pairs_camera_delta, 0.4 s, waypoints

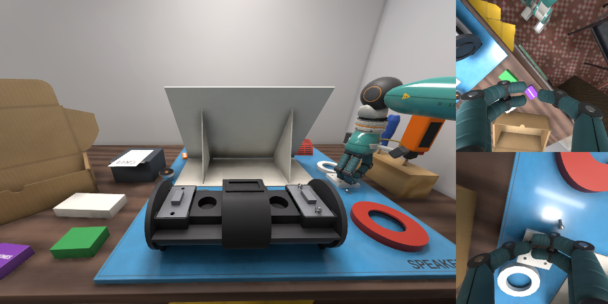R 353 83 447, 0 93 37, -93 13 -34, 0, tips 0 -10 129, 12 8 131, -12 6 129. L -286 35 113, 0 92 40, -66 30 -69, 15, tips 0 17 129, 12 -15 131, -12 -15 131. Base. Head -9 23. Camera 1074, 0 -92 -39

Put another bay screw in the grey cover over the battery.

R: position x=+0 y=-7 z=-3 rotation rx=+0.1 ry=+0.0 rz=+0.0 thumb thumb_x=+0 thumb_y=+1 thumb_z=-2 index index_x=+0 index_y=-2 index_z=-1 middle middle_x=+0 middle_y=+0 middle_z=+0 | L: position x=+0 y=+0 z=+0 grip=+1 thumb thumb_x=+0 thumb_y=+0 thumb_z=+0 index index_x=+0 index_y=+0 index_z=+0 middle middle_x=+0 middle_y=+0 middle_z=+0 | base forward=+0 left=+0 turn_left=+0.0
